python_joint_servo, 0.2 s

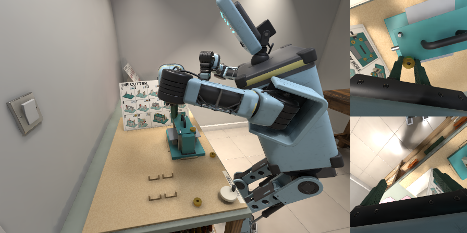R joints 108 46 -57 127 -79 115 -98, 383 -202 1041, 0 0 -100, 0 100 0, 110. L joints 133 23 -102 98 105 -83 74, 487 72 982, -1 1 -100, -2 100 1, 27. Torso joints 406. Base. Camera 188 816 1359, 33 -84 -43, -93 -36 -3
right.servo_j([1.880, 0.795, -0.998, 2.211, -1.374, 2.002, -1.714])
right.gripper.move(0.110)
left.servo_j([2.327, 0.400, -1.784, 1.716, 1.826, -1.447, 1.290])
left.gripper.move(0.027)
torso.move(0.406)
base.move(0.000, 0.000, 0.000)

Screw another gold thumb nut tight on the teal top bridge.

right.servo_j([1.879, 0.795, -0.998, 2.211, -1.376, 2.001, -1.714])
left.servo_j([2.296, 0.405, -1.746, 1.717, 1.797, -1.476, 0.794])
left.gripper.move(0.013)
